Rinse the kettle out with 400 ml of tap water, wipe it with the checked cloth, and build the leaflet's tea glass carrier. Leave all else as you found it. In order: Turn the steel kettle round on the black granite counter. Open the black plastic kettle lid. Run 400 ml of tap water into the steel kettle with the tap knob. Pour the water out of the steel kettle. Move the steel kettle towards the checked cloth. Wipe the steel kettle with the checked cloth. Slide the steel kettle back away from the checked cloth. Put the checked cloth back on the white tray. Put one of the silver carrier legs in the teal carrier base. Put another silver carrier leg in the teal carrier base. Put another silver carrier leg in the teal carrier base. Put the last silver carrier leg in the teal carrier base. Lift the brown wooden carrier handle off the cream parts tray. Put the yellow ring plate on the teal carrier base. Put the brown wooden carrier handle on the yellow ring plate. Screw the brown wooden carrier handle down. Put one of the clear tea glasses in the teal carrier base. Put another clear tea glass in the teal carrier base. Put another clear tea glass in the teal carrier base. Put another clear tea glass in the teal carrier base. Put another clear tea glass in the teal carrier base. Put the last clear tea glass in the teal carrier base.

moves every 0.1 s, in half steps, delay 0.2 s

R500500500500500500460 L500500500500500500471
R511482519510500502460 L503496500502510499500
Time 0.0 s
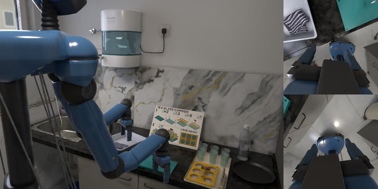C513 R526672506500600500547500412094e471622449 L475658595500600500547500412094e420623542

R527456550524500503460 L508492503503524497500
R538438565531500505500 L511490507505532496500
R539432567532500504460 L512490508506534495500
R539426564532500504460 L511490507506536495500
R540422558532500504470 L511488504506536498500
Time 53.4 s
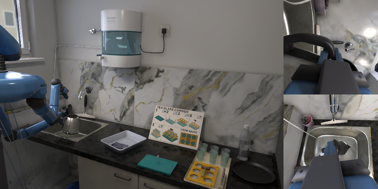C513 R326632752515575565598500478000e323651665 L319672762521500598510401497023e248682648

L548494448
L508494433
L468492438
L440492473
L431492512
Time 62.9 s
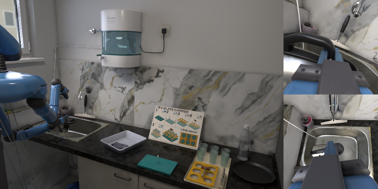C513 R326632752515575565598500478000e323651665 L319681759522499598596481478023e247683647

L506494498502500509500
L503496497
L503496497504500507500
L505496496502500509500
L506496498
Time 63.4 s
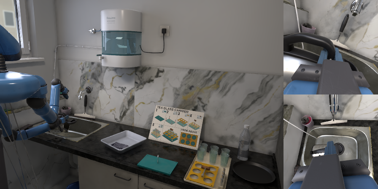C513 R326632752515575565598500478000e323651665 L320681759522499597596485478023e248682647

L506496498501500507500
L505496496504500507500
L505496496504500507500
L506496498502500509500
L506496498502500509500
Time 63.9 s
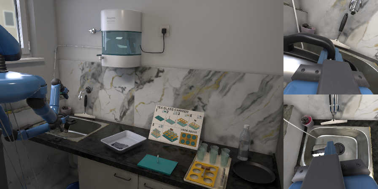C513 R326632752515575565598500478000e323651665 L321681759522499598597488478023e249682648

L505496496502500509500
L505494496
L506494498502500509500
L506496498503502510500
L506496498502500509500
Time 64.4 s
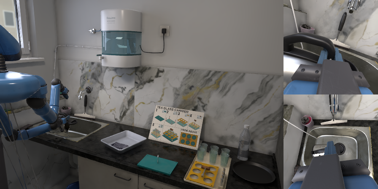C513 R326632752515575565598500478000e323651665 L323681758522500598597491478023e250682648

L506496498502500509500
L507496496503500510500
L507498496503500510500
L509496495502500509500
L507496496502500509500
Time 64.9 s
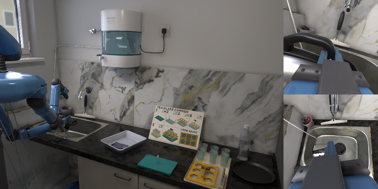C513 R326632752515575565598500478000e323651665 L325681758522499597597497478023e251681649

L507496496503500510500
L507496496502500511500
L507496496501500510500
L509494498502500509500
L509496498503500510500
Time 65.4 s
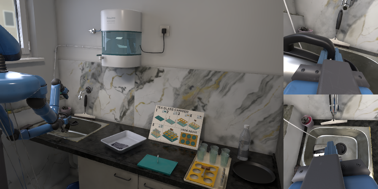C513 R326632752515575565598500478000e323651665 L327681757522500598598502478023e252681649

L507496496503500510500
L506498498502500509500
L506496498502502509500
L507496496503502510500
L507496496503500510500
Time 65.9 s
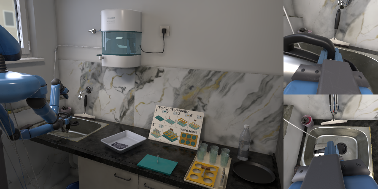C513 R326632752515575565598500478000e323651665 L329681757522500597597507478023e254680649

L509496495502498509500
L510496497502500509500
L510496497503500510500
L509496498503500510500
hold
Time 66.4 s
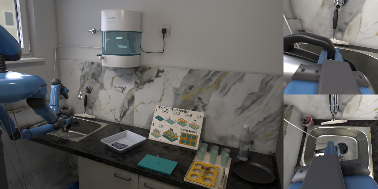C513 R326632752515575565598500478000e323651665 L331681757523499597597512478023e255680650

hold
L500498497
hold
hold
L503496497501500507500
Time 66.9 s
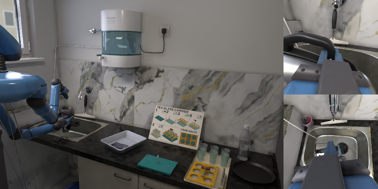C513 R326632752515575565598500478000e323651665 L332681756522499597597514478023e256680650

L507496496501500510500
L510496497503500510500
L510496497503500510500
L510498497502500509500
L510496497502500509500
